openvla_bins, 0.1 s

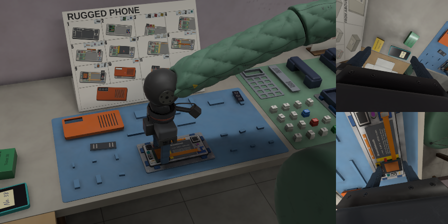R -19 104 997, -3 77 63, 32 61 -73, 56. L -510 1 765, -4 77 64, 88 -27 38, 110. Camera 1506, 4 -77 -64

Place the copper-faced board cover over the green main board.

128 127 127 128 128 128 131 128 128 128 128 128 128 255
